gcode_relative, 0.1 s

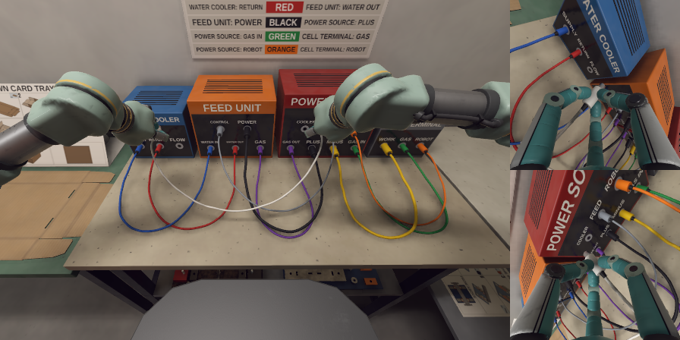R 573 -169 222, 73 -1 -68, -68 0 -73, 11, tips 0 -10 144, 14 5 146, -13 5 147. L 577 264 206, 72 2 -69, 69 3 72, 12, tips 0 12 145, 14 -7 146, -13 -6 146. Base. Head 0 45. Camera 107 1 529, 71 0 -71, 0 -100 0

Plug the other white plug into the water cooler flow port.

T1 G91 G1 X8.0 Y0.5 Z-9.4 A0.2 B-0.1 C0.2 S0.0
T2 G91 G1 X8.0 Y0.1 Z-15.6 A0.0 B0.0 C0.0 S0.2
